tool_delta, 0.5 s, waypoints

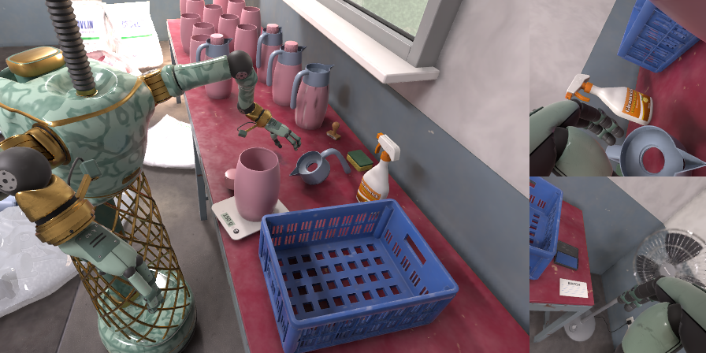R -165 434 248, 0 100 0, 89 0 -46, 81, tips 13 -10 103, 18 89 104, 3 90 105. L 123 669 923, 44 89 13, -81 32 49, 52, tips 13 -7 105, 18 -71 105, 4 -72 105. Camera 1545, 4 66 75, 100 -6 0

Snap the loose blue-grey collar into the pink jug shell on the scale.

R500500500 L488495580512488500501t500500500m500500500
